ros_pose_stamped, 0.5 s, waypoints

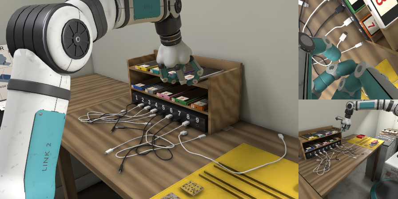R 601 335 183, 25 14 -96, 17 -98 -10, 33, tips 0 -30 133, -20 7 93, 18 24 133, 13 0 122, 10 -9 122. Base. Camera 103 -381 459, 45 83 -34, 86 -50 -7
pose: {position: {x: 0.6005, y: 0.3349, z: 0.1826}, orientation: {x: -0.986, y: -0.077, z: -0.132, w: 0.062}}
gripper: {position: 0.0327}
thumb: {thumb_x: 0.0000, thumb_y: -0.0302, thumb_z: 0.1327}
index: {index_x: -0.0200, index_y: 0.0067, index_z: 0.0929}
middle: {middle_x: 0.0175, middle_y: 0.0242, middle_z: 0.1330}
ring: {ring_x: 0.0129, ring_y: 0.0005, ring_z: 0.1222}
little: {little_x: 0.0096, little_y: -0.0089, little_z: 0.1219}
base: {forward: 0.0000, left: 0.0000, turn_left: 0.000}

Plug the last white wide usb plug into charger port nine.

pose: {position: {x: 0.5995, y: 0.3346, z: 0.0386}, orientation: {x: -0.970, y: -0.068, z: -0.202, w: 0.120}}
gripper: {position: 0.0364}
thumb: {thumb_x: 0.0000, thumb_y: -0.0306, thumb_z: 0.1329}
index: {index_x: -0.0200, index_y: 0.0068, index_z: 0.0926}
middle: {middle_x: 0.0171, middle_y: 0.0238, middle_z: 0.1328}
ring: {ring_x: 0.0113, ring_y: -0.0157, ring_z: 0.1017}
little: {little_x: 0.0179, little_y: 0.0058, little_z: 0.1018}
base: {forward: 0.0000, left: 0.0001, turn_left: 0.000}
